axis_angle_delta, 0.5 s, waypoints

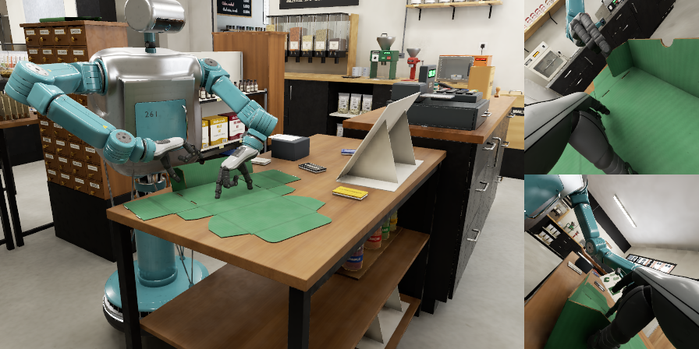R 485 -90 85, 3 61 -79, 4 79 61, 58, tips 14 -3 124, 15 96 125, 6 44 74. L 577 5 12, 1 -1 -100, -3 100 -1, 75, tips 15 16 121, 15 -105 124, 6 -44 75. Base. Camera 1520 -668 425, -73 61 -30, 64 77 0

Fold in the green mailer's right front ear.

right position: -2.9 4.3 -1.2; rotation: 0.27 0.03 0.96 9.3; gripper: 5.6; thumb: 0.0 0.2 0.0; index: 0.0 0.0 0.1; middle: 0.0 0.0 0.0
left position: -0.1 0.3 -2.1; rotation: 0.62 0.74 -0.25 0.8; gripper: 6.0; thumb: -0.3 -1.0 0.2; index: 0.1 1.5 0.3; middle: 0.0 0.0 0.0
base: 0.0 0.0 0.0
